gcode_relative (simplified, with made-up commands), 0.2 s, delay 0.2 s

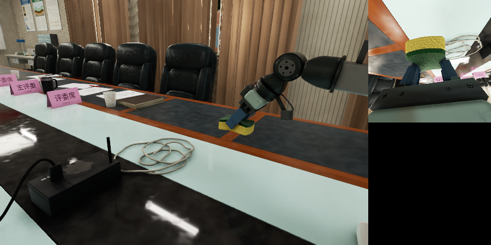R 608 531 139, 45 40 -79, -68 74 -1, 46. Camera -5 790 359, 93 -15 -33, -15 -99 1

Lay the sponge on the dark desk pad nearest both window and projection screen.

G91 G1 X16.7 Y-42.9 Z-5.3 A0.2 B0.6 C-1.4 S44.8
